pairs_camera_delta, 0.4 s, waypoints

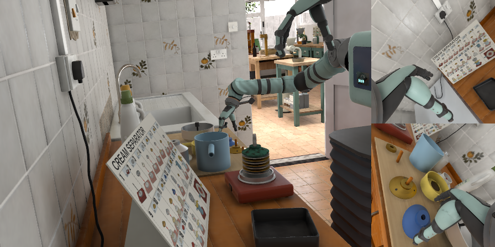R 182 36 1641, 10 97 22, -79 22 -57, 61, tips 13 -10 103, 13 89 104, 6 37 62. L 224 -140 704, 10 97 24, 99 -12 9, 81, tips 13 10 103, 18 -89 104, 3 -89 105. Base. Camera 502, -10 -97 -23

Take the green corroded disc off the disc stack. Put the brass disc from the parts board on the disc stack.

R: position x=+0 y=+0 z=+0 grip=-1 thumb thumb_x=+0 thumb_y=+1 thumb_z=+0 index index_x=+0 index_y=+0 index_z=+0 middle middle_x=+0 middle_y=+0 middle_z=+0 | L: position x=+0 y=+0 z=+0 rotation rx=+0.0 ry=+0.0 rz=+0.0 grip=-20 index index_x=-4 index_y=+0 index_z=+0 middle middle_x=+2 middle_y=+52 middle_z=-39 | base forward=+0 left=+0 turn_left=+0.0
